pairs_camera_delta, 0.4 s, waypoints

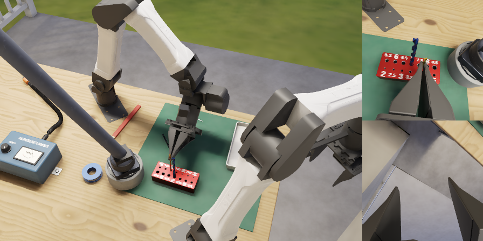R 336 117 824, 1 64 77, -48 -67 57, 75. L -25 91 902, -29 96 -5, -93 -27 25, 3. Camera 819, -2 -66 -75

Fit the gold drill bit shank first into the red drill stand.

R: position x=+0 y=+0 z=+0 | L: position x=+0 y=+3 z=+2 rotation rx=+0.7 ry=-0.2 rz=+0.3 grip=-3
